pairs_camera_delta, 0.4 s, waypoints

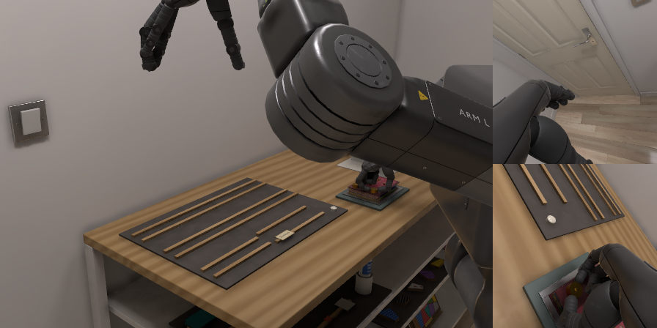R 377 84 1526, 0 94 35, -99 -6 15, 10, tips 19 29 106, 18 65 108, 7 44 70, -10 41 62, -22 41 56. L -70 -143 710, 0 94 35, 100 3 -8, 96, tips 15 12 123, 21 -106 124, 4 -106 125, -13 -107 122, -28 -104 102. Base. Camera 646, 0 -94 -35

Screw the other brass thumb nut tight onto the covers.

R: position x=+0 y=+0 z=+0 rotation rx=+0.0 ry=+0.0 rz=+0.0 grip=-4 thumb thumb_x=-15 thumb_y=+2 thumb_z=+0 index index_x=+12 index_y=-3 index_z=+0 middle middle_x=+0 middle_y=+0 middle_z=+0 ring ring_x=+0 ring_y=+0 ring_z=-1 little little_x=+0 little_y=+0 little_z=+0 | L: position x=+0 y=+0 z=+0 | base forward=+0 left=+0 turn_left=+0.0
